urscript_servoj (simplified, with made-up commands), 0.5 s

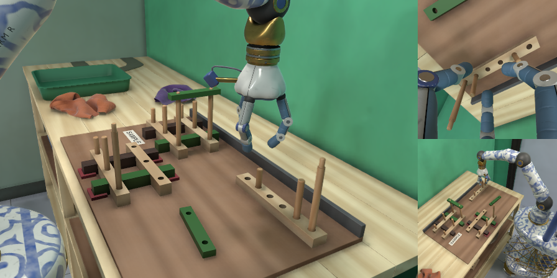R joints 2 34 4 75 -3 71 -25, 595 5 181, -1 0 -100, 88 47 -1, 45, tips 0 -31 147, 26 15 147, -26 15 147. Torso joints 488. Base. Camera 195 -541 472, 44 81 -40, 88 -47 2
servoj([0.0377, 0.6009, 0.0773, 1.3110, -0.0501, 1.2408, -0.4440])
rq_move(174)
set_thumb([0.000, -0.031, 0.147])
set_index([0.026, 0.015, 0.147])
set_middle([-0.026, 0.015, 0.147])
set_torso([0.488])
set_base([0.000, 0.000, 0.0000])

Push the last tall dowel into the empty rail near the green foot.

servoj([0.2064, 0.7908, 0.0950, 0.8641, -0.0642, 1.4919, -0.7964])
set_base([0.000, 0.000, 0.0005])
